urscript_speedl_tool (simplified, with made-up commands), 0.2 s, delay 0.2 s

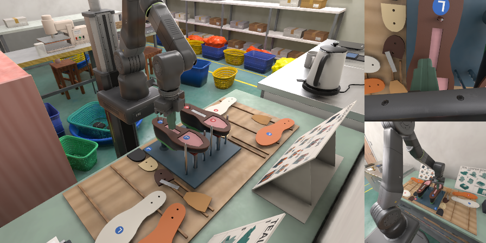R -53 471 668, 0 100 0, 57 0 82, 0. Base. Camera 650, -2 56 83, 100 3 0

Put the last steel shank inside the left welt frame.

speedl(in_tool([-0.053, -0.200, 0.050, 0.00, 0.00, -0.17]), a=5)
rq_move(199)
set_base([0.000, 0.000, 0.00])
